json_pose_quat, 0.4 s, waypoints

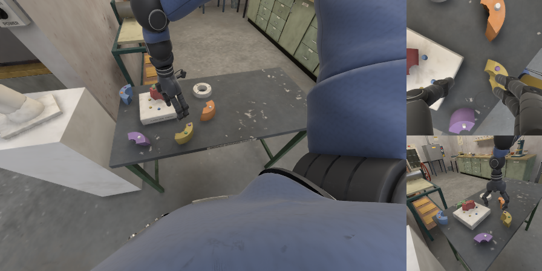R 588 -60 123, -1 -1 -100, -94 -35 1, 86, tips 0 -55 176, 15 54 178, -15 54 178. Base. Camera 122 -29 577, 52 -19 -83, -34 -94 0
{"arm": {"position": [0.588, -0.060, 0.123], "rotation": [0.004, 0.822, -0.569, -0.001], "gripper": 0.086, "thumb": [0.000, -0.055, 0.176], "index": [0.015, 0.054, 0.178], "middle": [-0.015, 0.054, 0.178]}, "base": [0.000, 0.000, 0.000]}

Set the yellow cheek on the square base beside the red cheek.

{"arm": {"position": [0.501, -0.080, 0.093], "rotation": [-0.003, 0.898, -0.440, -0.002]}}
